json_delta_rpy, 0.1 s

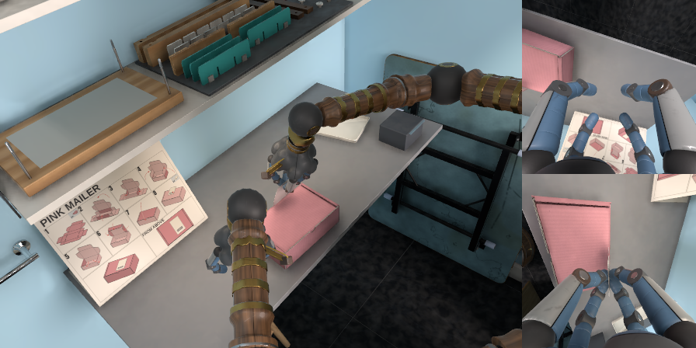R 806 -15 1080, 33 -6 -94, 55 -80 24, 2, tips 0 -11 179, 12 0 179, 1 11 179, -10 0 180. L 751 269 1056, 31 -5 -95, -79 55 -28, 68, tips 0 43 179, 44 0 179, 0 -44 179, -44 0 179. Base. Camera 226 671 1940, 52 -53 -67, -78 -61 -13

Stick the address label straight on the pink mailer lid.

{"right": {"position": {"x": -5.2, "y": 0.5, "z": -4.4}, "grip": 0.00}}
